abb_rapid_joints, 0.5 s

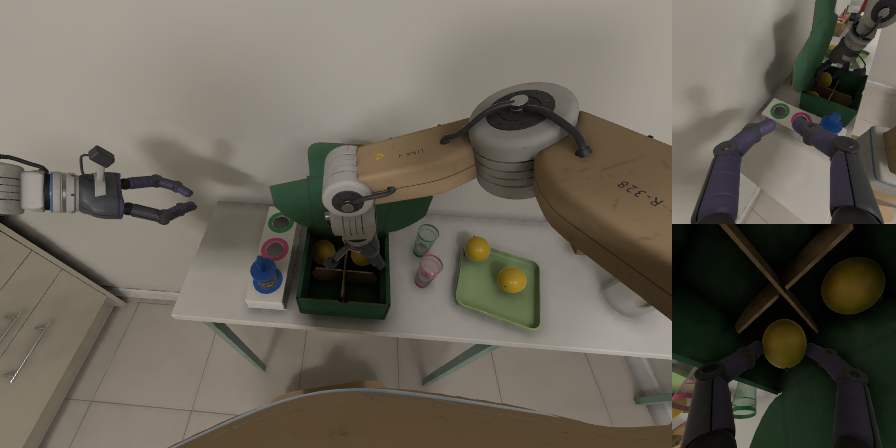R joints 82 -4 -116 75 -72 -18 139, 421 -118 933, 26 -19 -95, 83 55 11, 46, tips 0 -31 146, 0 32 147. L joints 48 51 -41 88 -62 16 135, 475 218 1105, 29 -79 -54, -94 -34 0, 18, tips 0 18 146, 0 -17 147. Torso joints 656. Base. Head -8 54. Camera 89 -6 1515, 58 -8 -81, -14 -99 0
T_ROB_R: MoveAbsJ [82.0,-3.9,-115.9,74.8,-72.2,-18.2,139.5], vmax, fine, tool0;
T_ROB_R: g_MoveTo 46.0;
T_ROB_R: Set_thumb [0.0,-30.9,145.9];
T_ROB_R: Set_index [0.0,31.7,146.5];
T_ROB_L: MoveAbsJ [48.5,51.2,-40.9,87.9,-62.3,15.6,134.5], vmax, fine, tool0;
T_ROB_L: g_MoveTo 18.2;
T_ROB_L: Set_thumb [0.0,17.6,145.7];
T_ROB_L: Set_index [0.0,-17.2,146.6];
Set_torso [655.8];
Set_base [0.0,0.0,0.0];
Set_head [-7.9,54.0];

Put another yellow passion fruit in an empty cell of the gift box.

T_ROB_R: MoveAbsJ [79.0,-4.7,-117.5,70.9,-69.3,-19.3,137.0], vmax, fine, tool0;
T_ROB_R: g_MoveTo 31.2;
T_ROB_R: Set_thumb [0.0,-21.3,144.1];
T_ROB_R: Set_index [0.0,17.4,143.6];
T_ROB_L: MoveAbsJ [48.5,51.2,-40.9,87.8,-62.3,15.8,134.4], vmax, fine, tool0;
T_ROB_L: g_MoveTo 18.8;
T_ROB_L: Set_thumb [0.0,18.3,145.7];
T_ROB_L: Set_index [0.0,-17.8,146.7];
